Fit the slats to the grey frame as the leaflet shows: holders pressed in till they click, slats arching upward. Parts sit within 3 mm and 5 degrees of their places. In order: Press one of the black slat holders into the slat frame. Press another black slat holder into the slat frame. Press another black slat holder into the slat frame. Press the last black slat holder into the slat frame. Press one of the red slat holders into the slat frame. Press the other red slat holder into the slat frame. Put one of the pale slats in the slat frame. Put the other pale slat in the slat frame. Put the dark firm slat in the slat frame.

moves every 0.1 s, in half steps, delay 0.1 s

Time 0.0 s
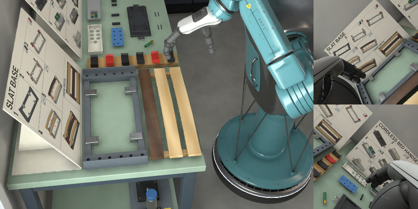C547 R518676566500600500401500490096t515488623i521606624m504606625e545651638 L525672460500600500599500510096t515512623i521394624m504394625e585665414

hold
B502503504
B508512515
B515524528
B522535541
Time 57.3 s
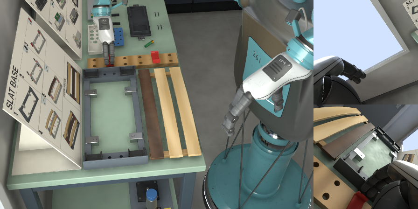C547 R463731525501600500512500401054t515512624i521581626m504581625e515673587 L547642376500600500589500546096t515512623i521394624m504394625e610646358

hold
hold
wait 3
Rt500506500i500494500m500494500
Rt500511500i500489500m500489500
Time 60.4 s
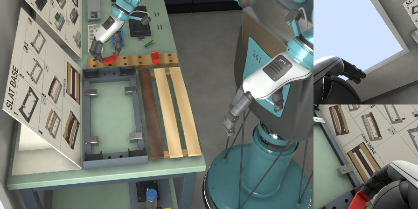C547 R464719510501600500409501459041t515519624i521575626m504575625e515670588 L548642376500600500589500546096t515512623i521394624m504394625e610646358

R502502479501552502500
R500500485500536500500
R500500492500520500500
hold
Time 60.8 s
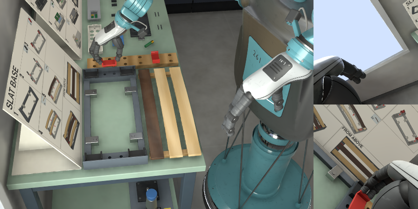C547 R464719507500600500401500487041t515519624i521575626m504575625e510672581 L547642376500600500589500546096t515512623i521394624m504394625e611646358

R502500499500502500500
Rt506542484m500484495
R500500500
R500502500
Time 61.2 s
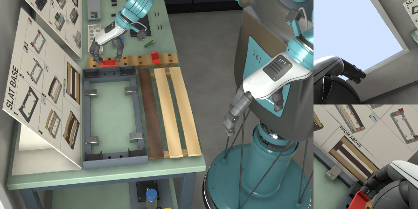C547 R465719507500600500401500488041t516519625i521575626m504575625e510672581 L547642376500600500589500546096t515512623i521394624m504394625e611646358

R498514501
R498526501
R498532501
R500530500
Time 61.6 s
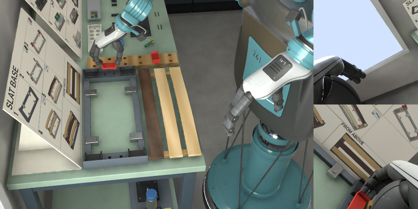C547 R464723507501600500401501487041t517519625i521575626m504575625e510673581 L547642376500600500589500546096t515512623i521394624m504394625e611646358

R500524500
R500518500
R500514500
R500512500
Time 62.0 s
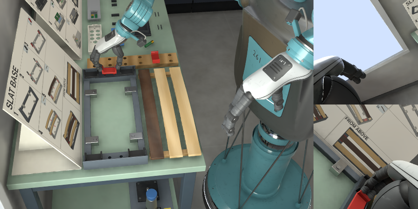C547 R464727507500600500401500487041t516519625i521575626m504575625e510675580 L547642376500600500589500546096t515512623i521394624m504394625e611646358

R500512500t503542484
R500518500500500500500
hold
hold
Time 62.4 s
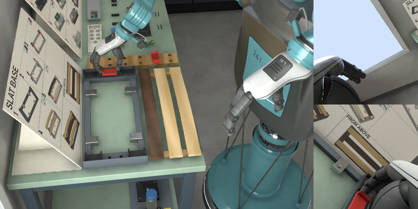C547 R464729507500600500401500487041t515518624i521575625m504575625e510675580 L548642376500600500589500546096t515512623i521394624m504394625e611646358

hold
R502504501t502523495i500485497m500492498
R502502501t499500500i500499500m500499500
R501500502t500499500i500501500m500501500
R501498502t500498500i500501500m500501500
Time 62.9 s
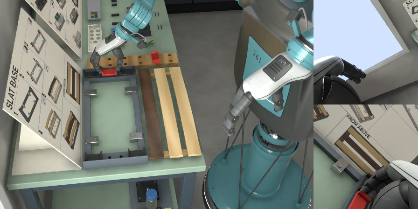C547 R464729507500600500401500487043t515518625i521576626m504576625e510675580 L547642376500600500589500546096t515512623i521394624m504394625e611646358

R502498501t500498500i500502500m500502500
R502494499t500497500i500502500m500502500
R500490500t500491500i500506500m500507500
R500486500m500507500
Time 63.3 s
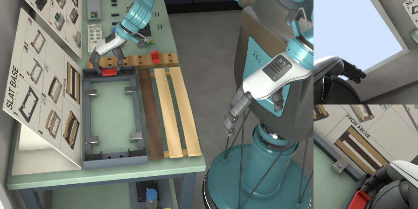C547 R464728507500600500401500487047t515517624i521579626m504579626e510675581 L547642376500600500589500546096t515512623i521394624m504394625e611646358

R500490500i500503500m500504500
Rt500500499i500499500m500499500
Rt500503500m500497500
hold
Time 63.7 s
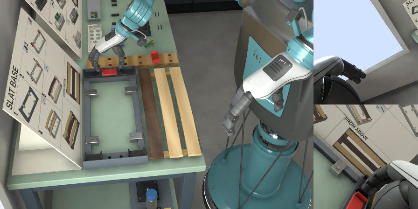C547 R464727507500600500401500487057t515510624i521582626m504583626e510674581 L547642376500600500589500546096t515512623i521394624m504394625e611646358

hold
Rt500505500i500495500m500495500
Rt500510500i500489500m500489500
Rt500511500i500488500m500488500
Rt500505499i500496499m500498499
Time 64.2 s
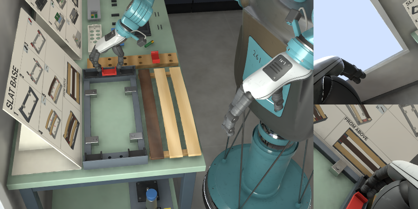C547 R464727507500600500401500487042t515518624i521574626m504575626e510674581 L547642376500600500589500546096t515512623i521394624m504394625e611646358

Rt501517496i500490497m500495498
Rt503529490i499482494m501490496
Rt504538485i499474491m501485495
Rt503526489i499478493
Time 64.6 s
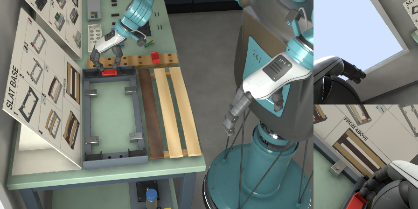C547 R463726507500600500401500488011t517540619i521565624m504568623e510674581 L547642376500600500589500546096t515512623i521394624m504394625e611646358

R507508502t498478508i501507503m500504503
R509514502i501511503m499508504
R509520502i501512503m499508504
R506522500i501508501
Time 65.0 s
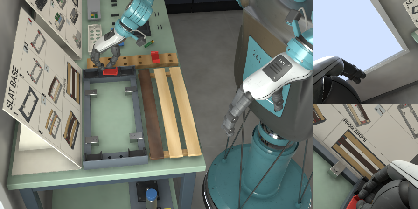C547 R464727507499600500401499488023t516531623i521568625m504571626e510675581 L548642376500600500589500546096t515512623i521394624m504394625e611646358

R504526501
R504532501499500498500t499495501
R504532501t499493501i500498500m500499501
R506528500t499492501i500496499
